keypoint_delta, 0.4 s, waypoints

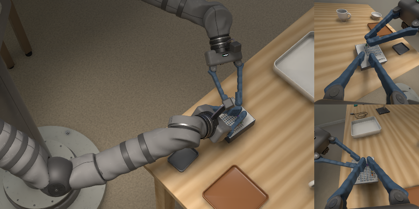R 207 1234 660, 65 57 50, 61 0 -79, 3. L 197 1262 713, 20 54 -81, -97 0 -24, 14. Camera 1315, -2 87 49, 100 2 0

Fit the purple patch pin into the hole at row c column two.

R499504500503501497498501504 L498514501495503502504504504
